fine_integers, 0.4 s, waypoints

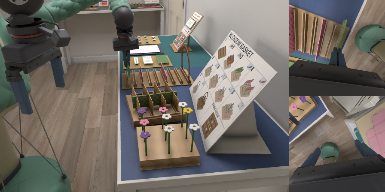R 645 -361 267, 0 0 -100, 0 -100 0, 110. L 615 253 96, 0 0 -100, -90 -44 0, 2. Camera 985 -755 516, -24 84 -48, 96 26 -3
64488,-36063,26726,-31409,-12,29,11000,61480,25336,9613,-26666,16584,-19,186

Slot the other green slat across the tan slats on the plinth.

64547,-36122,26651,-31393,-18,30,11000,66245,19790,13295,-29601,10429,35,0
